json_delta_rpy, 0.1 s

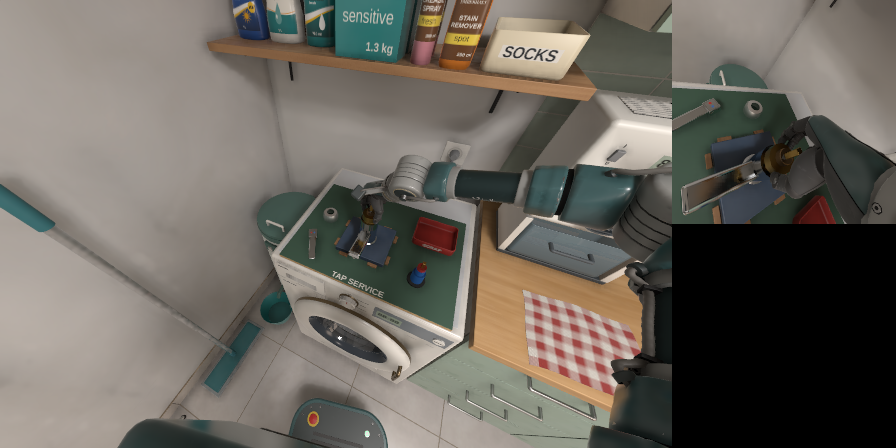R 598 5 137, 0 0 -100, 88 48 0, 41, tips 14 20 124, 24 76 125, 6 75 125, -10 43 56, -22 41 51. Base. Head 12 48. Camera 132 13 603, 65 14 -75, 20 -98 0

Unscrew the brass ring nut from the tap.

{"arm": {"position": {"x": -0.4, "y": 0.0, "z": -0.1}, "rotation": {"roll": 0.0, "pitch": -0.1, "yaw": -12.0}, "grip": 0.44}}
